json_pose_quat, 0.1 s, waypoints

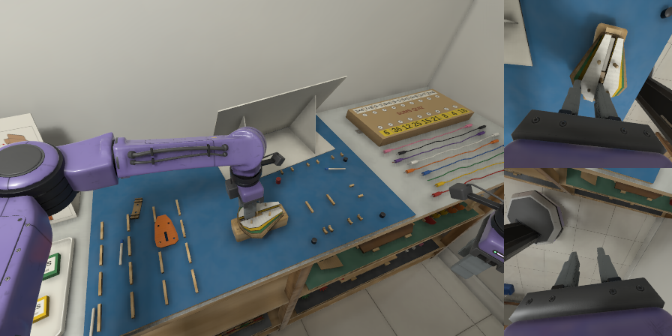R 359 -400 146, 0 0 -100, 74 -67 0, 35. L 498 42 89, 1 0 -100, -90 -43 -1, 28. Base. Camera 130 5 622, 69 4 -72, 6 -100 0
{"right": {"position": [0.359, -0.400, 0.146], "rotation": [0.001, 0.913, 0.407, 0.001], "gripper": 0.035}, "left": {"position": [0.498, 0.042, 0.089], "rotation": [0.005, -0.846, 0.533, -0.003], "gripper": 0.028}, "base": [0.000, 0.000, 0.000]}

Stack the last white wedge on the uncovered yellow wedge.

{"right": {"position": [0.358, -0.400, 0.146], "rotation": [-0.001, 0.911, 0.413, 0.002]}, "left": {"position": [0.498, 0.042, 0.087], "rotation": [0.011, -0.846, 0.533, -0.005], "gripper": 0.038}}
